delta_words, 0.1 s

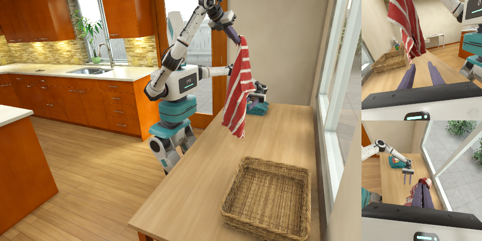R 279 130 1206, 62 71 34, 63 -18 -76, 3. L 390 571 1371, -65 17 -74, -75 -1 66, 43. Base. Camera 1558, -3 42 91, 100 8 0

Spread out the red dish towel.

R right 0 open 3 L left 6 near 8 tipaway 1 tipleft 2 close 3
